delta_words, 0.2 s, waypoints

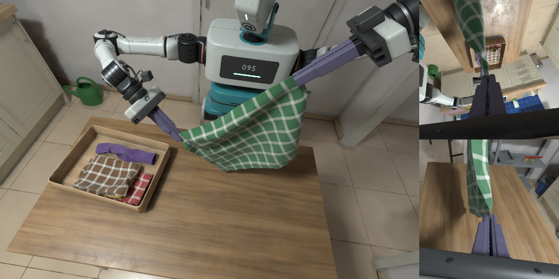R -70 557 419, 69 62 -37, -43 -7 -90, 2. L 216 282 386, -70 72 0, -13 -13 -98, 3. Base. Camera 800, 5 80 59, 100 -6 0

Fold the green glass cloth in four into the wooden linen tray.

R left 6 up 13 near 11 tipaway 2 ccw 1 tipleft 5 close 2 L right 19 down 18 near 17 tipaway 2 tipleft 4 close 3 B500500500
